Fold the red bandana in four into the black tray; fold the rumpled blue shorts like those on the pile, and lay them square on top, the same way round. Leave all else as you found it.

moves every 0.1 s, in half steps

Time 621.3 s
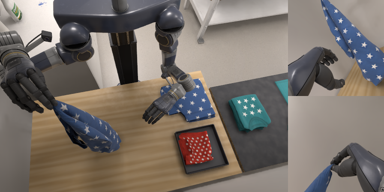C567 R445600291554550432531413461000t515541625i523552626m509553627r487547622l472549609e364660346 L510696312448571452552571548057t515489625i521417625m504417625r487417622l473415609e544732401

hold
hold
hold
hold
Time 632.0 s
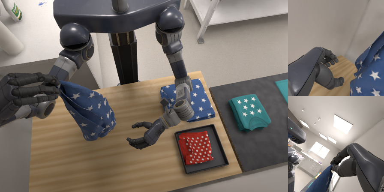C567 R446595302576547545540412524000t515541625i522552626m509553627r487547622l472549609e401657312 L491683288414549510523520595047t515484624i521423626m504422626r487422622l473420609e561715364

L485490482521488523500
L485490482520488522500
L485492482519488524500
L486492483518488526500
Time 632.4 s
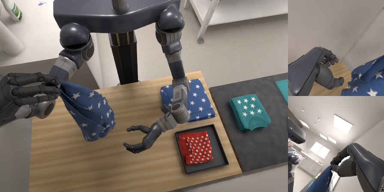C567 R446595302576547545540412524000t515541625i522552626m509553627r487547622l472549609e401657312 L487680283405531509512508599047t515484624i521423626m504422626r487422622l473420609e557716364

L487492486515488522500
L490492490513490519500
L492494493508492514500
L495496497504494509500
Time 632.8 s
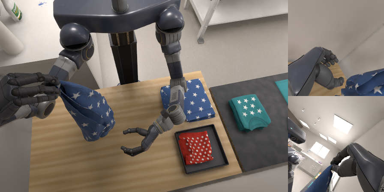C567 R446595302576547545540412524000t515541625i522552626m509553627r487547622l472549609e401657312 L485679280402519504504500600047t515484624i521423626m504422626r487422622l473420609e554718365

hold
L501498503502500501500
hold
hold
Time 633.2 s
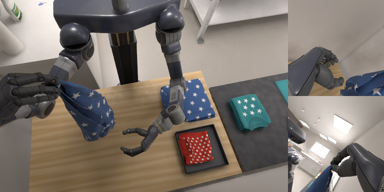C567 R446595302576547545540412524000t515541625i522552626m509553627r487547622l472549609e401657312 L484678280402518504504499600047t515484624i521423626m504422626r487422622l473420609e554718365

hold
hold
hold
hold
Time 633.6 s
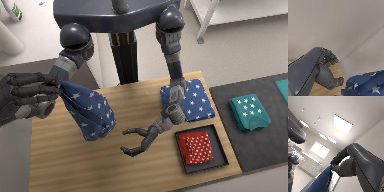C567 R446595302576547545540412524000t515541625i522552626m509553627r487547622l472549609e401657312 L484678280402518504504499600047t515484624i521423626m504422626r487422622l473420609e554718365

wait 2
L499500506
L495500509500498500500
L492500514
L487500518497496501500
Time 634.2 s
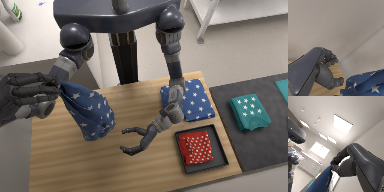C567 R446595302576547545540412524000t515541625i522552626m509553627r487547622l472549609e401657312 L483679281402518503503499600047t515484624i521423626m504422626r487422622l473420609e553719366

L484500521497496501500
L481500521499494502500e497508514
L478502522499494502500
L477502521499492502500
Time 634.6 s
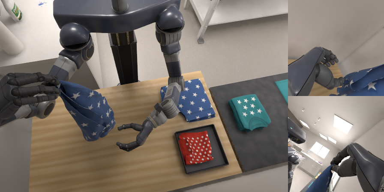C567 R446595302576547545540412524000t515541625i522552626m509553627r487547622l472549609e401657312 L479679285401517499499501600047t515484624i521423626m504422626r487422622l473420609e552721369

L477502521500492500500
L478500520500492500500
L476500519499492502500
L475500520501490503500
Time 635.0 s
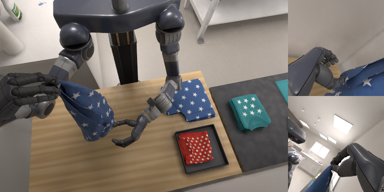C567 R446595302576547545540412524000t515541625i522552626m509553627r487547622l472549609e401657312 L473680288402516492492501600047t515484624i521423626m504422626r487422622l473420609e548724373

L474502518501488503500
L474502518500488504500
L474500518498492503500
L475498516
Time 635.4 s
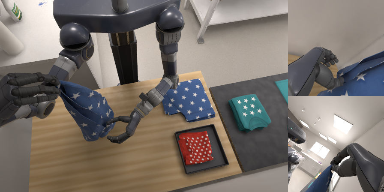C567 R446595302576547545540412524000t515541625i522552626m509553627r487547622l472549609e401657312 L468680291402514485485500599047t515484624i521423626m504422626r487422622l473420609e544726376

L475500511
L475500509
L477498503
L481498501
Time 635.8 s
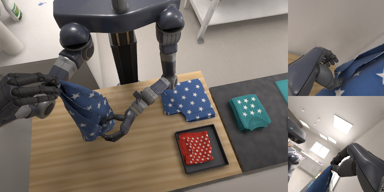C567 R446595302576547545540412524000t515541625i522552626m509553627r487547622l472549609e401657312 L461680293402514484484501599047t515484624i521423626m504422626r487422622l473420609e542726375

L486500501
L492500502
L497498501
hold
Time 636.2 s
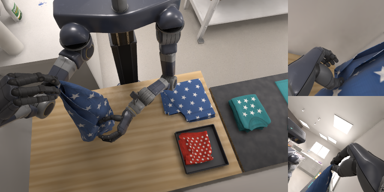C567 R446595302576547545540412524000t515541625i522552626m509553627r487547622l472549609e401657312 L459680292402514484484501599047t515484624i521423626m504422626r487422622l473420609e541726374

hold
hold
hold
hold
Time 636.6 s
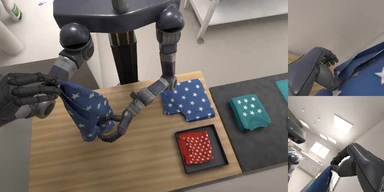C567 R446595302576547545540412524000t515541625i522552626m509553627r487547622l472549609e401657312 L459680292402514484484501599047t515484624i521423626m504422626r487422622l473420609e541726374

hold
hold
hold
hold
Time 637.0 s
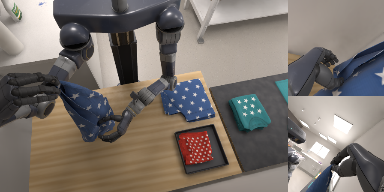C567 R446595302576547545540412524000t515541625i522552626m509553627r487547622l472549609e401657312 L459680292402514484484501599047t515484624i521423626m504422626r487422622l473420609e541726374

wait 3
L504498505
L509498505
L511496504
L515492506
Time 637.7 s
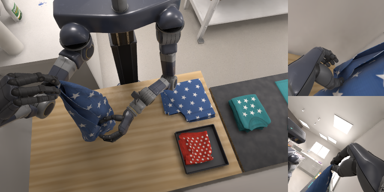C567 R446595302576547545540412524000t515541625i522552626m509553627r487547622l472549609e401657312 L460680292402514484484501599047t515484624i521423626m504422626r487422622l473420609e541726375

L517490507503500499500
L519488506
L519484504
L517482503
